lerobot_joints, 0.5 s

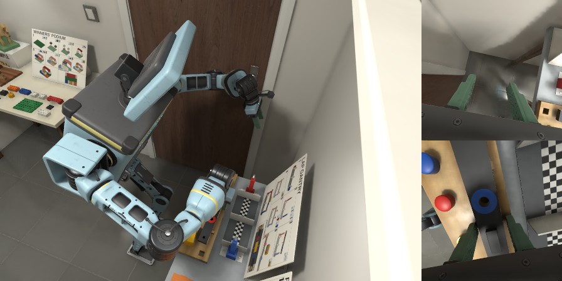R joints 105 20 -92 100 -102 86 -7, 459 -41 40, 0 0 -100, 100 -4 0, 47. L joints 83 56 -37 117 -119 106 41, 526 342 213, 41 8 -91, 1 -100 -8, 52. Torso joints 398. Base. Camera 581 -594 1030, -20 66 -73, 94 33 4
{"right_j1.pos": 105.1, "right_j2.pos": 19.9, "right_j3.pos": -92.4, "right_j4.pos": 99.7, "right_j5.pos": -102.4, "right_j6.pos": 85.7, "right_j7.pos": -7.3, "right_grip.pos": 43, "left_j1.pos": 83.3, "left_j2.pos": 55.5, "left_j3.pos": -36.7, "left_j4.pos": 116.9, "left_j5.pos": -119.2, "left_j6.pos": 105.8, "left_j7.pos": 41.5, "left_grip.pos": 47, "t1.pos": 398.0, "forward.pos": 0.0, "left.pos": 0.0, "turn_left.pos": 0.0}

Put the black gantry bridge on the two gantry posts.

{"right_j1.pos": 105.9, "right_j2.pos": 20.0, "right_j3.pos": -93.5, "right_j4.pos": 99.8, "right_j5.pos": -102.0, "right_j6.pos": 84.6, "right_j7.pos": -7.2, "right_grip.pos": 9, "left_j1.pos": 83.4, "left_j2.pos": 55.6, "left_j3.pos": -36.6, "left_j4.pos": 116.9, "left_j5.pos": -119.2, "left_j6.pos": 105.8, "left_j7.pos": 41.5, "left_grip.pos": 48, "t1.pos": 397.7, "forward.pos": 0.0, "left.pos": -0.2, "turn_left.pos": 0.0}
